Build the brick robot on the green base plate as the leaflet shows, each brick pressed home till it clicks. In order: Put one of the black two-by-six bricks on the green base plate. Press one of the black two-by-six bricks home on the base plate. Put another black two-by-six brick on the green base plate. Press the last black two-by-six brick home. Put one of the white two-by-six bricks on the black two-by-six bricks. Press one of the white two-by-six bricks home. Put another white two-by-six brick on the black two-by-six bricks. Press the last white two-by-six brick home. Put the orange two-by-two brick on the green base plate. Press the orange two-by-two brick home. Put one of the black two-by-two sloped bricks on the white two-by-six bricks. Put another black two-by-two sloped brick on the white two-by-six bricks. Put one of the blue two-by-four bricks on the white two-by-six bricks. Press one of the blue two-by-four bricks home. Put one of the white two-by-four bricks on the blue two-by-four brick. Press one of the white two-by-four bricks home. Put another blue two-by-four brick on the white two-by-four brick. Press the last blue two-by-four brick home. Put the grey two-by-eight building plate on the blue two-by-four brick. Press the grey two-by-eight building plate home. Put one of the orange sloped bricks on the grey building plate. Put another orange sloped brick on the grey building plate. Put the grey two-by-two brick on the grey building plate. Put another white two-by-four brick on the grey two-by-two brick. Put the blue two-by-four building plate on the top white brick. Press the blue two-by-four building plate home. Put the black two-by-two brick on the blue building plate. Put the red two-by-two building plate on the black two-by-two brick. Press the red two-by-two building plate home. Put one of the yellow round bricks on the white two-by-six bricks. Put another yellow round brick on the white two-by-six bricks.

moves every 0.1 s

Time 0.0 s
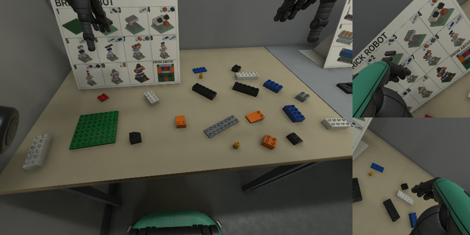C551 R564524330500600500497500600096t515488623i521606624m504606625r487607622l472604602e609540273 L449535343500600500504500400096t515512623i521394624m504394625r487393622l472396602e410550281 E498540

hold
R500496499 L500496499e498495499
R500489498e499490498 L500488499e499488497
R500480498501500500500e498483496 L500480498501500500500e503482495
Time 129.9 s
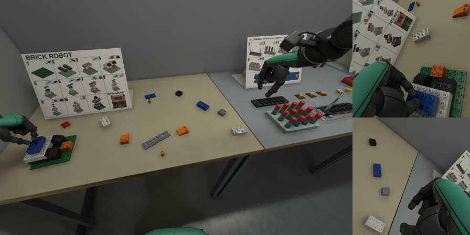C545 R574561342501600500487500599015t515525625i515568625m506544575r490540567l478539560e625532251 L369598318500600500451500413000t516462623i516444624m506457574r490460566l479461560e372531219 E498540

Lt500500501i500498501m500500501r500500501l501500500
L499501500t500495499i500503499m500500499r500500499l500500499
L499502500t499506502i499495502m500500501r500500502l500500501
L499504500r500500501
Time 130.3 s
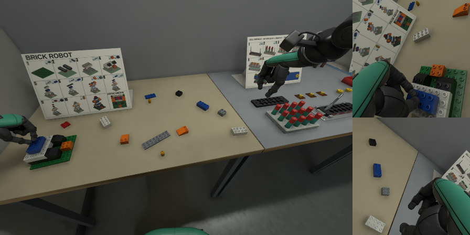C545 R574561342501600500487500599015t515525625i515568625m506544575r490540567l478539560e625532251 L369599318500600500451500413000t515461624i516444625m506457573r490460565l478461559e372531219 E498540

L499505500m500500501
L500505500
L500507500
L500510500t500502500
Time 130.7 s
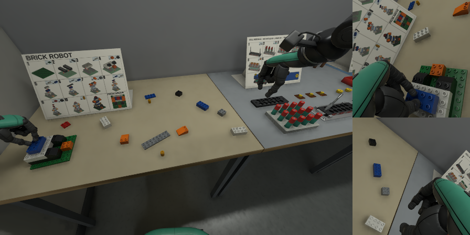C545 R574561342501600500487500599015t515525625i515568625m506544575r490540567l478539560e625532251 L368599319500600500451500413000t515463624i516443625m506457574r490460566l478461559e371531220 E498540

L500512500500500500500i499499500
L500514500t500502500i499498501
L499516500499500500500
L499517500i499497501
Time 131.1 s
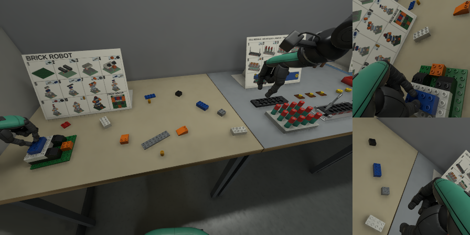C545 R574561342501600500487500599015t515525625i515568625m506544575r490540567l478539560e624533251 L368600319500600501451501413000t515465624i516444625m506457574r490460566l478461559e371531221 E498540

L499519499t500495499i500502499m500500499r500500499
L499521499t501490498i501506498m500500497r500500497l501500497
L498502502500500500500i501507497
L498502503t501490497i501507497m500500497r500500497
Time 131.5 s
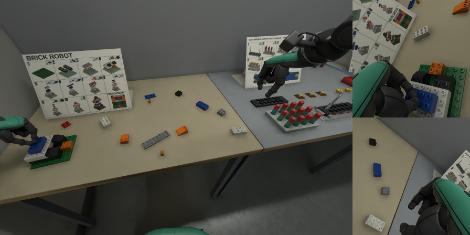C545 R574561342501600500487500599015t515525625i515568625m506544575r490540567l478539560e625532251 L368600319499600501451501413000t515459623i517448623m506456572r490460563l479461557e371531220 E498540

Lt501493498i501505498m500500497r500500497l501500498
Lm500500497l501500498
L502499499500500500500m500500497r500500497l500500498
Lm500500497r500500497l500500498
